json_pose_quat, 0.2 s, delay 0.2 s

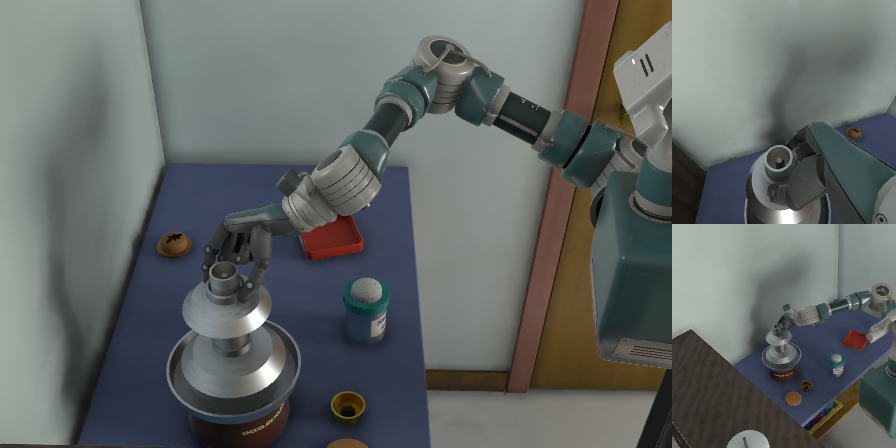R 623 149 284, 27 58 -77, 91 -43 0, 32, tips 14 15 124, 15 78 125, 7 45 63, -10 42 56, -22 41 51. Base. Camera 322 929 1051, 14 -77 -63, -98 -19 0
{"arm": {"position": [0.623, 0.149, 0.284], "rotation": [0.184, -0.793, -0.504, -0.289], "gripper": 0.032, "thumb": [0.014, 0.015, 0.124], "index": [0.015, 0.078, 0.125], "middle": [0.007, 0.045, 0.063], "ring": [-0.010, 0.042, 0.056], "little": [-0.022, 0.041, 0.051]}, "base": [0.000, 0.000, 0.000]}

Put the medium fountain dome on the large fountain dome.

{"arm": {"position": [0.623, 0.148, 0.274], "gripper": 0.016, "thumb": [0.016, 0.027, 0.122], "index": [0.016, 0.066, 0.124], "ring": [-0.011, 0.043, 0.056], "little": [-0.021, 0.041, 0.052]}}
